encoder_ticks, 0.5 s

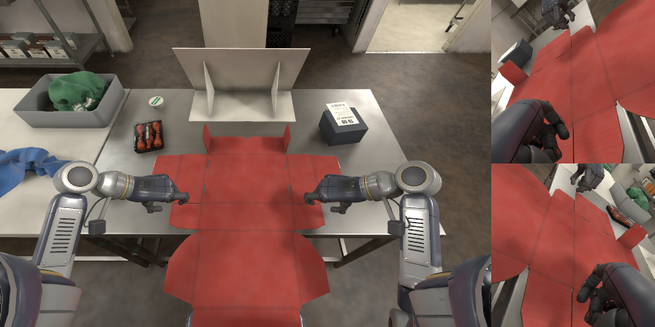R joints 91 22 -74 108 67 -101 -69, 351 -211 35, 4 11 -99, 27 96 12, 28, tips 17 17 107, 16 77 108, 6 44 74, -10 40 66, -21 39 59. L joints 94 32 -86 108 75 -91 -66, 351 208 34, 4 -11 -99, -25 96 -12, 28, tips 16 -17 107, 16 -76 107, 6 -44 74, -10 -40 66, -21 -39 60. Torso joints 514. Base. Head 0 55. Camera 103 0 604, 57 0 -82, 0 -100 0
3082,2297,1202,3282,2815,896,1261,28,17,17,107,16,77,108,6,44,74,-10,40,66,-21,39,59,3121,2417,1069,3282,2906,1015,1300,28,16,-17,107,16,-76,107,6,-44,74,-10,-40,66,-21,-39,60,514,0,0,2048,2049,2675

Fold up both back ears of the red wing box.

3140,2253,1156,3265,2762,891,1204,28,16,17,107,16,77,108,6,44,75,-10,40,66,-21,39,59,3165,2393,1022,3258,2879,1023,1257,28,15,-17,107,16,-77,108,6,-44,75,-10,-40,67,-21,-39,60,514,0,0,2048,2049,2674
